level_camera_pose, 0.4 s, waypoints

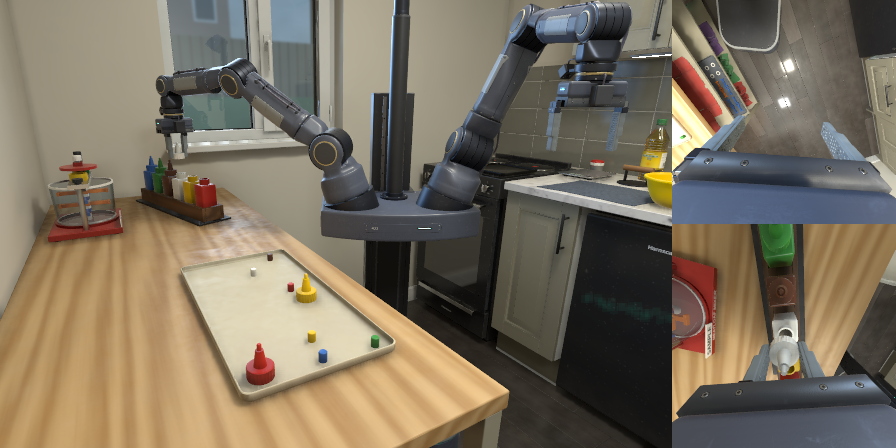R -547 186 1427, 0 100 0, 68 0 73, 40. L 496 90 837, 0 100 0, 100 0 0, 110. Base. Camera 395, 0 29 96, 100 0 0
R363547607500600500568500573040 L624522459500600500600500500110 B500500500

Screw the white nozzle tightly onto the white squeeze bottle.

R364550607492599508567500574031
